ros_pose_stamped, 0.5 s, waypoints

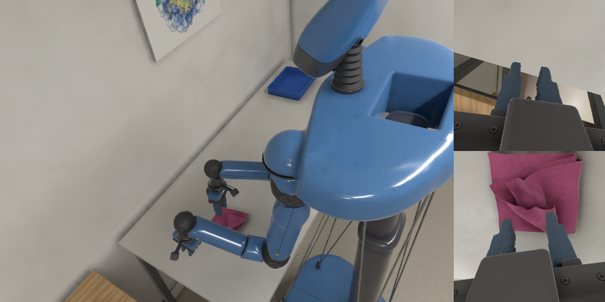R 488 102 912, -4 12 -99, 22 -97 -13, 40. L 480 335 936, 23 0 -97, -97 0 -23, 23. Base. Camera -194 735 2086, 50 -54 -68, -82 -55 -16
right_pose: {position: {x: 0.4884, y: 0.1020, z: 0.9115}, orientation: {x: -0.992, y: -0.111, z: 0.011, w: 0.062}}
right_gripper: {position: 0.0404}
left_pose: {position: {x: 0.4803, y: 0.3354, z: 0.9355}, orientation: {x: -0.701, y: 0.703, z: -0.084, w: 0.083}}
left_gripper: {position: 0.0229}
base: {forward: 0.0000, left: 0.0000, turn_left: 0.000}

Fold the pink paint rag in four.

right_pose: {position: {x: 0.4820, y: 0.0658, z: 0.8955}, orientation: {x: -0.943, y: -0.246, z: 0.058, w: 0.218}}
right_gripper: {position: 0.0364}
left_pose: {position: {x: 0.4805, y: 0.3348, z: 0.9356}, orientation: {x: -0.701, y: 0.703, z: -0.084, w: 0.083}}
base: {forward: 0.0000, left: 0.0001, turn_left: 0.000}
